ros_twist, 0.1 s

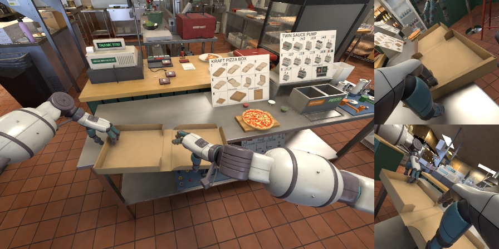R 567 -88 90, 36 21 -91, 81 41 41, 119, tips 21 -14 152, 30 130 153, 6 130 154. L 771 274 25, 1 0 -100, 6 100 0, 37, tips 21 -29 154, 30 -87 155, 6 -87 155. Base. Head -11 42. Camera 185 -17 611, 72 -15 -67, -20 -98 0

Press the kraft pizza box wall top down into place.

right_twist: {linear: {x: 0.029, y: -0.015, z: -0.060}, angular: {x: 0.00, y: 0.00, z: 0.00}}
right_gripper: {position: 0.119}
right_thumb: {thumb_x: 0.000, thumb_y: 0.000, thumb_z: 0.000}
right_index: {index_x: 0.000, index_y: 0.000, index_z: 0.000}
right_middle: {middle_x: 0.000, middle_y: 0.000, middle_z: 0.000}
left_twist: {linear: {x: 0.000, y: 0.000, z: 0.000}, angular: {x: 0.00, y: 0.00, z: 0.00}}
left_gripper: {position: 0.038}
left_thumb: {thumb_x: 0.000, thumb_y: 0.000, thumb_z: 0.000}
left_index: {index_x: 0.000, index_y: 0.000, index_z: 0.000}
left_middle: {middle_x: 0.000, middle_y: 0.000, middle_z: 0.000}
cmd_vel: {linear: {x: 0.000, y: 0.000}, angular: {z: 0.00}}
head: {pan: 0.00, tilt: 0.00}
